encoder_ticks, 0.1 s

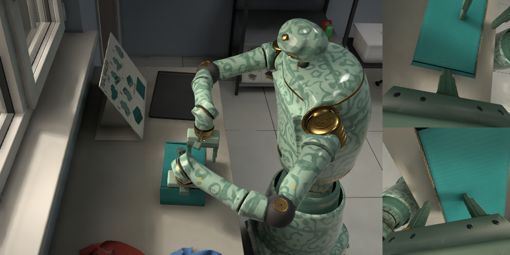R joints 95 -1 -82 86 118 -120 46, 478 75 810, 1 0 -100, 99 -15 1, 77. L joints 79 51 -61 95 127 -102 -28, 554 221 809, -5 -43 -90, -99 14 -2, 0. Torso joints 174. Base. Camera 688 1274 1941, -11 -77 -63, -99 11 4
3123,2037,1114,3031,3387,680,2566,77,2952,2625,1354,3124,3491,893,1732,0,174,0,0,2048

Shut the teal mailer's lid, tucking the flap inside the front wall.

3128,2038,1117,3025,3399,677,2560,77,2954,2621,1347,3123,3484,888,1738,0,173,0,0,2048
